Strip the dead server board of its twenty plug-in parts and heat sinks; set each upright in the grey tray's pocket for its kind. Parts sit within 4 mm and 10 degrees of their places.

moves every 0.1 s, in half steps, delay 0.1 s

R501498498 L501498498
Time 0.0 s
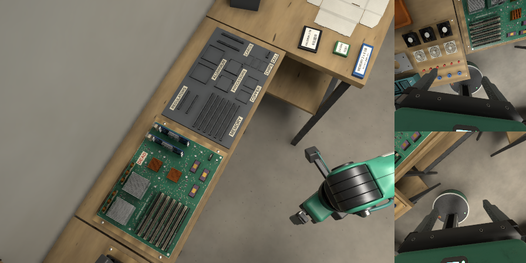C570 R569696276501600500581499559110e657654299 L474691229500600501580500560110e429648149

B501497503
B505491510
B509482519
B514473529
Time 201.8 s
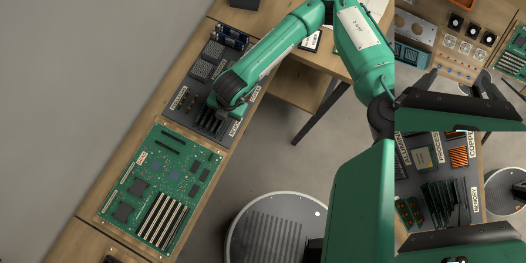C570 R522741352502600505588500452002e592673408 L457691201500600500527500596110e499649119

R500506497499500502500
R501510498
R503512500495500503500
R502510501492500504500
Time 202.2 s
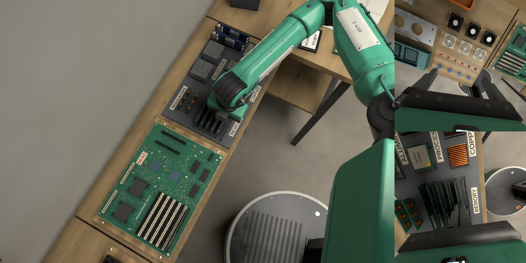C570 R522743352502600504588500452002e592674408 L457691201500600500527500596110e499649119

R502504501495500503500
hold
hold
R501500498500500500510
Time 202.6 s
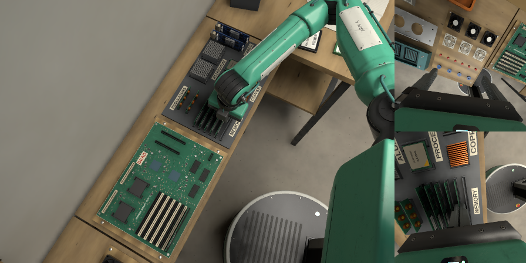C570 R522744352500600501588500452002e594673408 L457691201500600500527500596110e499649119

R501500498500500500509
hold
hold
hold
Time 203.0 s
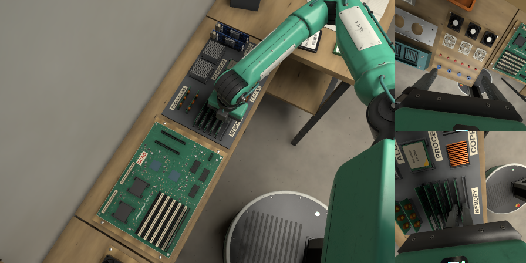C570 R522744352500600501588500452011e594673408 L457691201500600500527500596110e499649119

hold
R502482501
R501464498
R496450483
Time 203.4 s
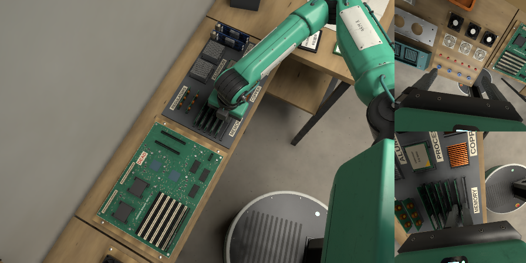C570 R522740352500600501588500452011e594672409 L457691201500600500527500596110e499649119

R487444466
R476456438
R465472417e407526477
R463488407e396530468
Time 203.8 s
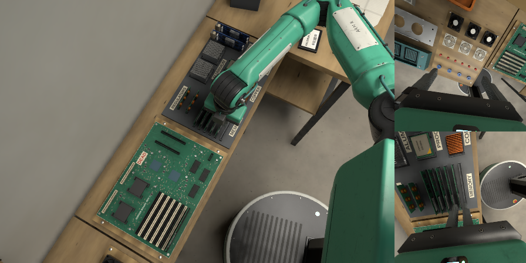C570 R518732342500600501588500452011e587673407 L457691201499600500527500596110e499649119

R461496403
R463498404
R463498404
R463498407
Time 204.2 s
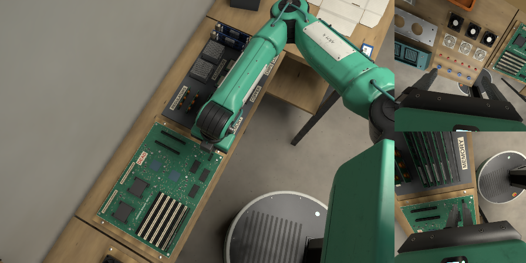C570 R508731318500600501588500452011e558682395 L457691201500600500527500596110e499649119

R462498406
R463498404
R463498407
R463498404
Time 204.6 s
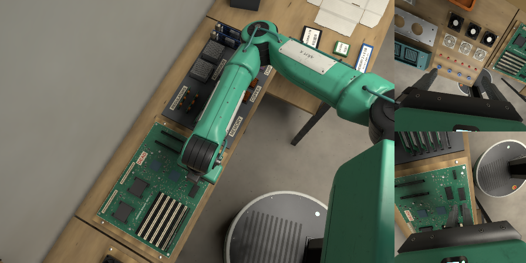C570 R500731300500600501588500452011e544686384 L457691201500600500527500596110e499649119

R463500407
R463500407
R463500410
R467502418
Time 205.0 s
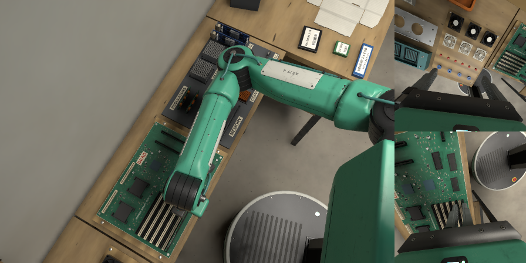C570 R490731276501600501588500452011e525689361 L457691201500600500527500596110e499649119

R474506431
R483512455
R492512478
R498508493
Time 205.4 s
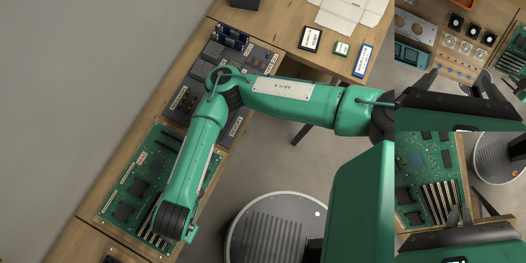C570 R486733266500600501588500452011e520690351 L457691200500600500527500596110e499649119

hold
R502498501499500502500
hold
hold
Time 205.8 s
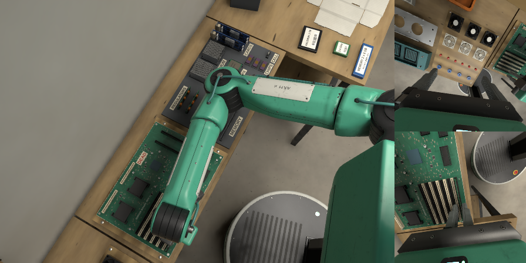C570 R485734265500600501588500452011e519690350 L457691201500600500527500596110e499649119

hold
R503498503
R505498504
hold
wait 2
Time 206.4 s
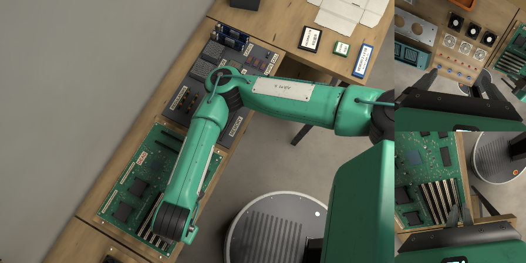C570 R485734266500600500588500452011e520690351 L457691201500600500527500596110e499649119

R502514501
R502528501
R502526501
R502518501
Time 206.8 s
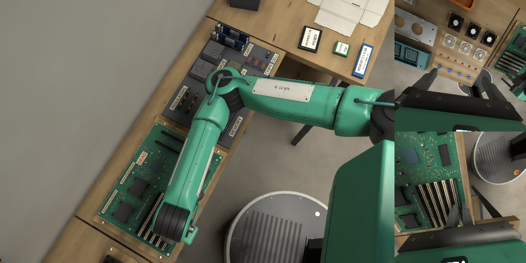C570 R485738266500600501588500452011e521692351 L457691201500600500527500596110e499649119

hold
hold
R502498501500500500489
hold
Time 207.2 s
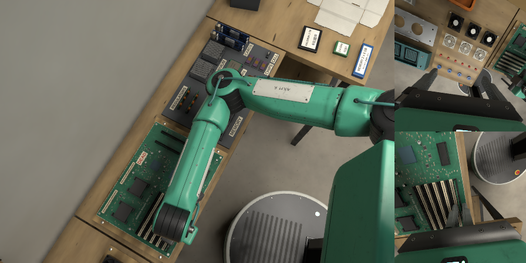C570 R485740266500600501588500452011e521693351 L457691201500600500527500596110e499649119

hold
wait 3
R502492501
R502486501
R502484501
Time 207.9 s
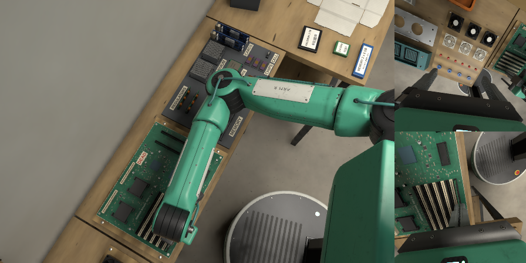C570 R485740266500600501588500452002e521693351 L457691201500600500527500596110e499649119

R503484503
R506480505
R508472515
R521472541
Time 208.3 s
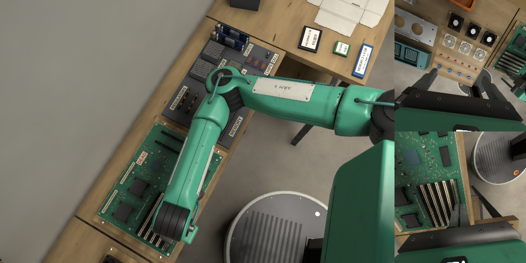C570 R486735266500600501588500452002e520691351 L457691201500600500527500596110e499649119

R535480568
R545490587
R550496596
R548498595
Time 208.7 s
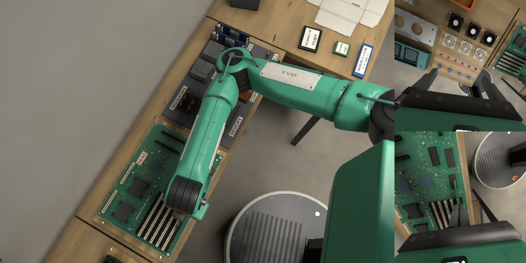C570 R495732285499600500588501452002e531689369 L457691201500600500527500596110e499649119

R547498597
R549500598
R550500596
R550500599
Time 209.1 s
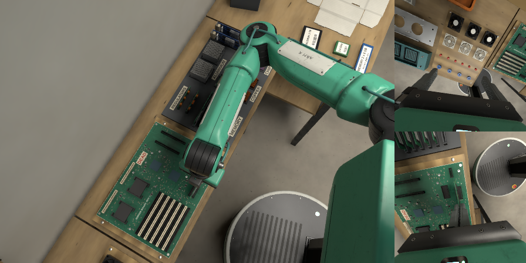C570 R505732306500600501588501452002e548685388 L457691201500600500527500596110e499649119

R549498598
R547498597
R548500595
R550500596
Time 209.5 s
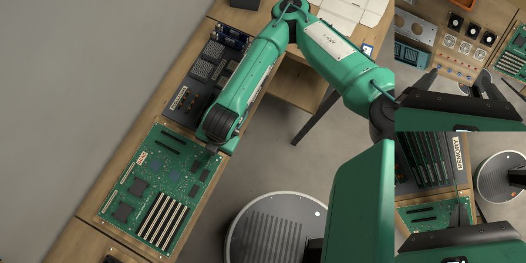C570 R516732327500600500588500452002e571679402 L457691201500600500527500596110e499649119

R547500597
R544504588
R538508576
R526510547
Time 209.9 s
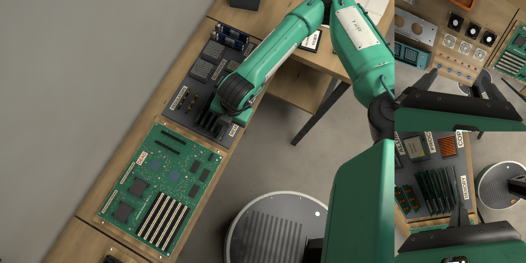C570 R525733347500600500588500452002e594671409 L457691201500600500527500596110e499649119

R515512526
R507508511
hold
hold
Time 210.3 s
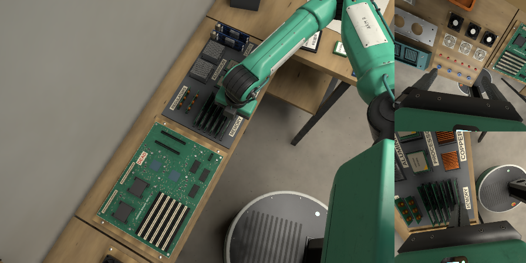C570 R527735350500600501588500452002e598669409 L457691201500600500527500596110e499649119

hold
hold
R500498497
hold
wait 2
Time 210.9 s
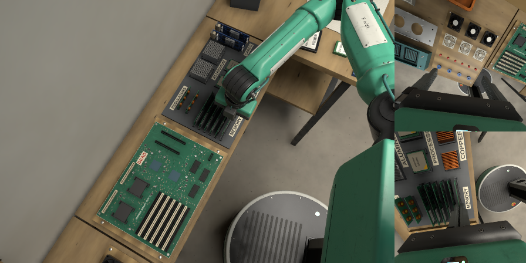C570 R527735350500600501588500452002e597670409 L457691201500600500527500596110e499649119

R501508498501500498500
R503518500504500498500
R502520501507500498500
R501520498507500498500
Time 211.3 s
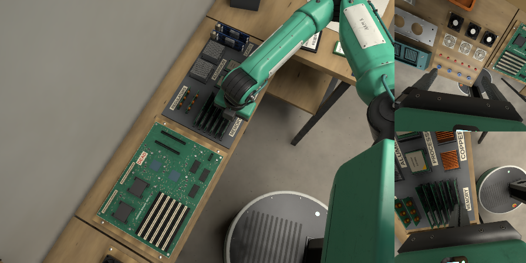C570 R527738350502600503588500452002e595671409 L457691201500600500527500596110e499649119

R501516498504500498500
R501512498
R500506497
R500502497
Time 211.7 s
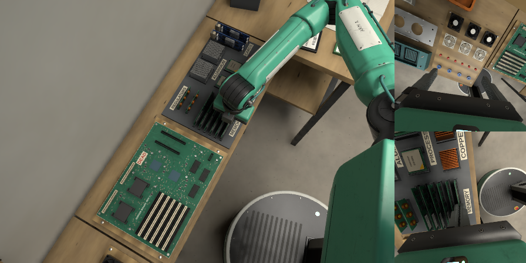C570 R527741350503600505588500452002e594673408 L457691201500600500527500596110e499649119

R501506498499500502500
R501510498496500502500
R503510500495500503500
R503508500493500505500
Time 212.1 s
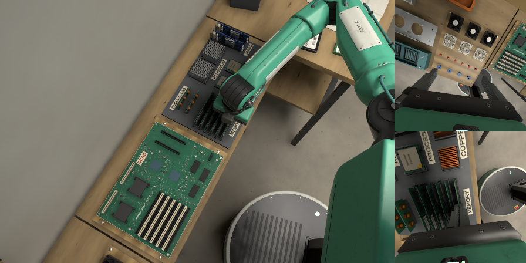C570 R527743350501600503588500452002e595673408 L457691201500600500527500596110e499649119

R502504501495500503500
R502502501
hold
hold
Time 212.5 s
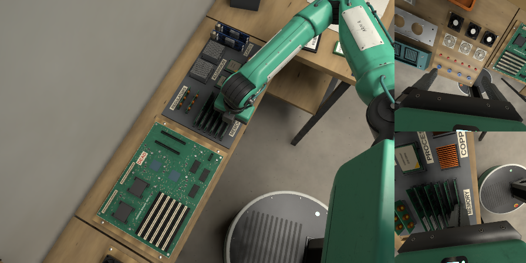C570 R527744350500600501588500452002e597673409 L457691201500600500527500596110e499649119

R502502501500500500510
R502502501500500500509
hold
hold
hold
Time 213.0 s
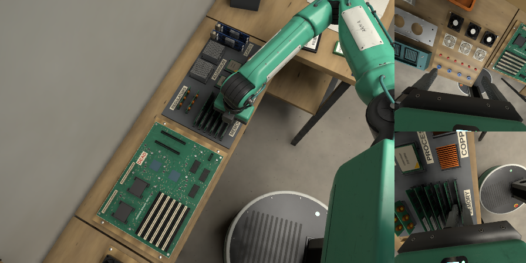C570 R526744350500600501588500452011e596673409 L457691201500600500527500596110e499649119

hold
R501482498
R501464498
R501446498
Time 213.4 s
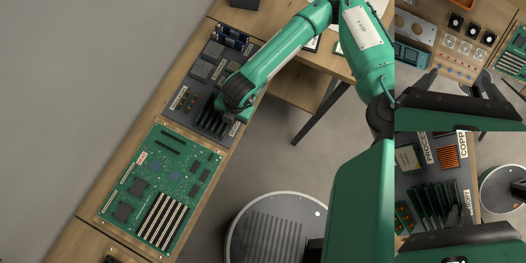C570 R527742350500600501588500452011e597672409 L457691201500600500527500596110e499649119

R503430500
R503416500e496466505
R500406500e495464506
R500404500e495476503
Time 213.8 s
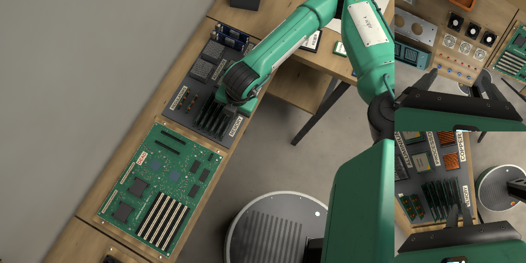C570 R527726350500600501588500452011e597665410 L457691201500600500527500596110e499649119

R503410500500500500540e492478501
R503422500500500500540
R501440498501500498540
R501462498501500498540
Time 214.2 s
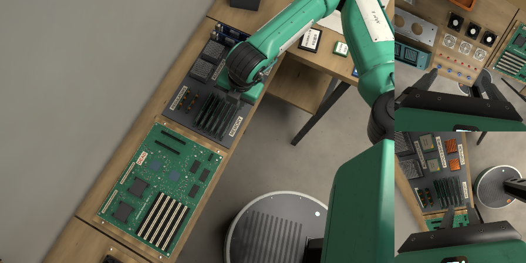C570 R527707350499600501588501452050e596661411 L457691201500600500527500596110e499649119

R501480498500500500540
R503492500500500500536
hold
hold
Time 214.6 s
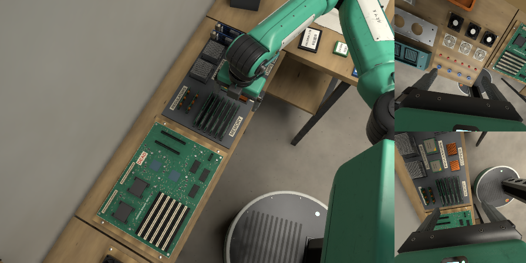C570 R527703350500600501588501452110e596660411 L457691201500600500527500596110e499649119

hold
hold
hold
hold
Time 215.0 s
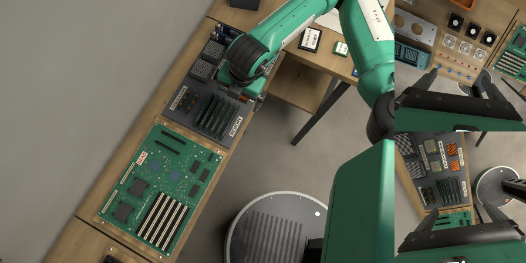C570 R527703350500600501588501452110e596660411 L457691201500600500527500596110e499649119

hold
hold
hold
hold
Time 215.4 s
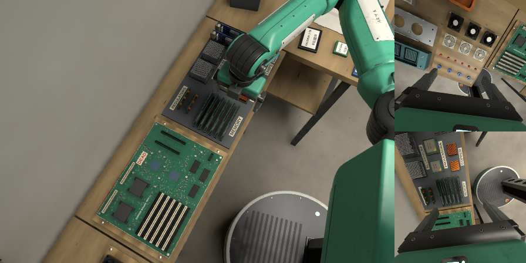C570 R527703350500600501588501452110e596660411 L457691201500600500527500596110e499649119

done
